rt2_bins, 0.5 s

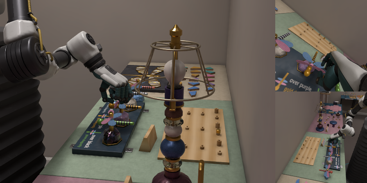R 172 -402 94, -2 0 -100, 21 -98 0, 8, tips 17 31 107, 18 64 108, 6 43 75, -10 40 66, -21 39 59. Base. Camera -899 -967 526, 87 40 -30, 41 -91 0

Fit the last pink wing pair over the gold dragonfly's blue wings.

0 128 128 124 128 124 136 234 128 128 128 128 128 128 128 128 128 128 128 128 128 128 128 128 128 128
